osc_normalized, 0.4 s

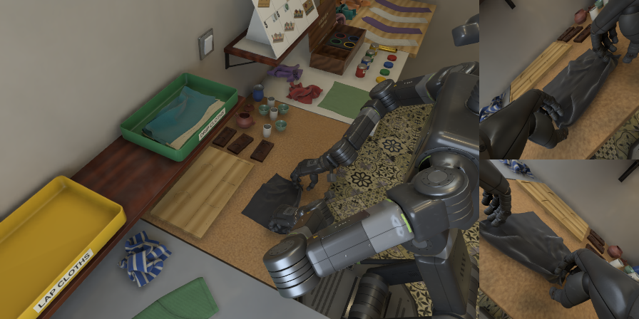R 357 -56 27, 1 3 -100, 98 18 1, 27, tips 15 27 125, 21 68 125, 4 69 126, -13 67 122, -28 69 109. L 340 137 26, 1 -3 -100, -98 20 -2, 22, tips 15 -28 124, 21 -65 125, 4 -65 125, -13 -66 122, -28 -68 109. Base. Camera 142 795 1047, 35 -60 -72, -87 -50 0

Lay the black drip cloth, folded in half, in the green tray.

[0.074, -0.001, 0.119, 0.020, -0.117, 0.001, 0.31, -0.001, -0.014, -0.001, 0.000, 0.000, 0.000, -0.001, -0.005, 0.001, 0.000, 0.014, 0.000, 0.000, 0.012, 0.000, 0.062, -0.003, 0.121, -0.025, -0.099, 0.000, 0.35, -0.001, 0.019, 0.000, 0.000, -0.019, 0.000, 0.000, -0.020, 0.000, 0.000, -0.013, 0.000, 0.006, -0.020, 0.000, 0.000, 0.000, 0.000]
